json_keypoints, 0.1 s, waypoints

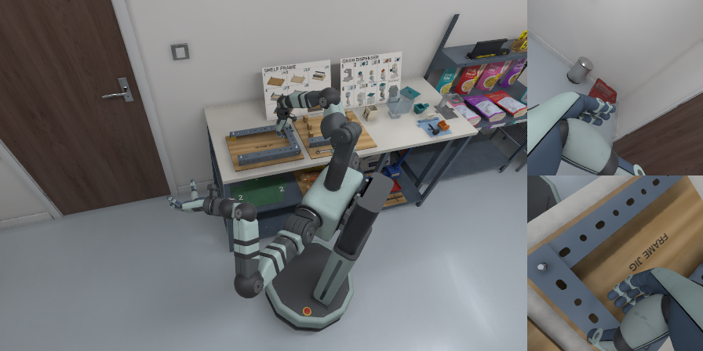R 436 -341 911, -42 -47 -77, 50 59 -63, 40, tips 13 13 105, 18 65 105, 3 66 105, -10 66 102. L 463 396 1181, 93 -38 -5, -34 -88 34, 81, tips 13 10 103, 18 -89 104, 3 -89 105, -11 -90 102. Base. Camera -112 813 2081, 32 -55 -77, -83 -55 4
{"right": {"points": [486.9, -284.5, 1003.6, 421.2, -359.0, 929.9, 451.0, -323.6, 891.9], "thumb": [12.7, 13.1, 104.8], "index": [17.6, 65.4, 105.2], "middle": [3.4, 65.8, 105.0], "ring": [-10.3, 65.9, 102.0]}, "left": {"points": [352.2, 441.4, 1186.8, 446.1, 352.0, 1198.1, 480.4, 440.3, 1164.3], "thumb": [12.6, 10.3, 103.3], "index": [17.7, -89.0, 104.3], "middle": [3.4, -89.5, 105.3], "ring": [-10.6, -90.1, 102.1]}, "base": [0.0, 0.0, 0.000]}

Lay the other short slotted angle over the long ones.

{"right": {"points": [486.2, -284.5, 1016.5, 420.8, -359.0, 942.5, 450.8, -323.6, 904.6], "thumb": [12.5, 12.7, 104.7], "middle": [3.5, 65.8, 105.4], "ring": [-10.3, 66.0, 102.0]}, "left": {"points": [352.6, 443.1, 1186.8, 445.3, 352.6, 1198.2, 480.7, 440.4, 1164.2]}, "base": [0.2, -0.3, 0.000]}
